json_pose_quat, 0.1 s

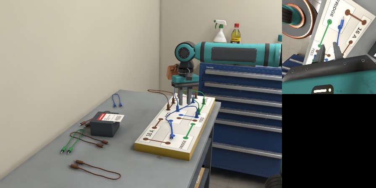R 488 -149 177, 1 10 -99, 97 24 3, 27. Base. Camera 721 1123 703, -3 -93 -35, -100 4 -1
{"arm": {"position": [0.488, -0.149, 0.177], "rotation": [0.028, -0.613, -0.788, -0.043], "gripper": 0.027}, "base": [0.000, 0.000, 0.000]}

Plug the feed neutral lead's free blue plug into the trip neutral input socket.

{"arm": {"position": [0.529, -0.110, 0.146], "rotation": [0.107, -0.678, -0.718, -0.116]}}
